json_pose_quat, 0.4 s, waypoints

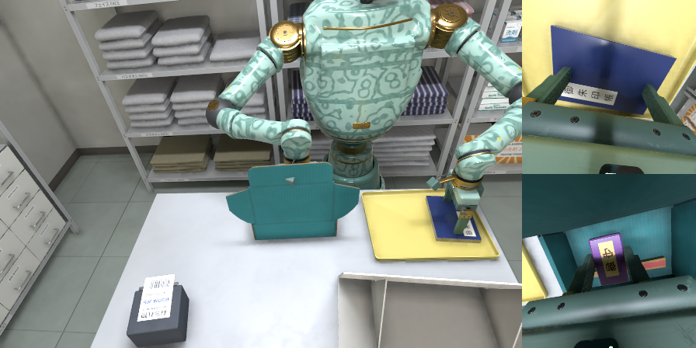R 481 -230 94, 20 0 -98, 1 -100 0, 44. L 493 200 31, 0 0 -100, -99 11 0, 110. Base. Camera 1165 -232 827, -74 -10 -66, -4 99 -11
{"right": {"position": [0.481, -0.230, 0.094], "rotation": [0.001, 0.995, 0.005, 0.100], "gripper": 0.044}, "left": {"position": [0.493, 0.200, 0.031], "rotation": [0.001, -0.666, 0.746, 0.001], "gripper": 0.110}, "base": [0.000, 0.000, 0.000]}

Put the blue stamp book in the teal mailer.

{"right": {"position": [0.481, -0.229, 0.037], "rotation": [-0.001, 0.995, 0.009, 0.104], "gripper": 0.034}, "left": {"position": [0.493, 0.182, 0.026], "rotation": [0.000, -0.778, 0.629, 0.001]}}
